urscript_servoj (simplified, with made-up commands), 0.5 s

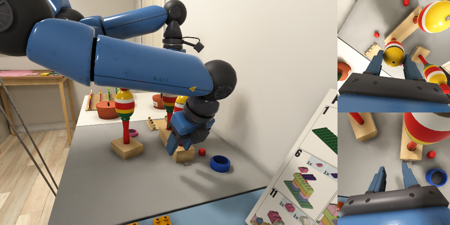R joints 1 20 61 27 -89 72, 520 -126 82, -12 45 -88, 97 24 0, 41. L joints -17 25 80 0 -105 144, 561 67 205, 0 0 -100, -80 -60 0, 51. Torso joints 830. Base. Camera 347 -536 339, 31 89 -34, 95 -31 4
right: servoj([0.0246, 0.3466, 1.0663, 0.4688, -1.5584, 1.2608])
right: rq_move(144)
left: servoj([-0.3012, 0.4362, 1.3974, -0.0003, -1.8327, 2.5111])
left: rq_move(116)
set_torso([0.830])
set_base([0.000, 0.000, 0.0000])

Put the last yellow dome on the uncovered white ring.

left: servoj([-0.2993, 0.4327, 1.3752, -0.0003, -1.8069, 2.5091])
left: rq_move(149)
